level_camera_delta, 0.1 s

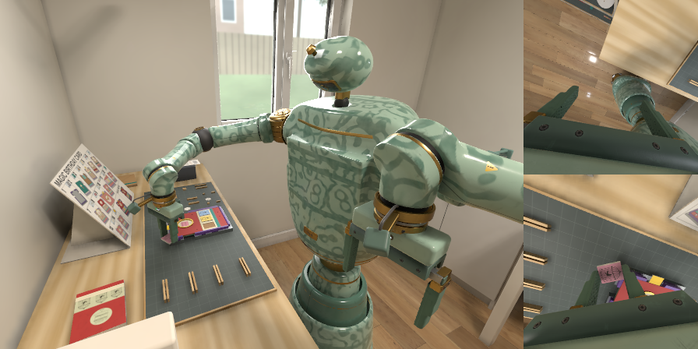R -286 485 656, -2 100 2, -83 -3 55, 40. L 186 305 288, 1 100 1, -55 0 83, 110. Base. Camera 555, 0 39 92, 100 -1 0

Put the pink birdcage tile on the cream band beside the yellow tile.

R517501519502481500498 L500500500500500500500
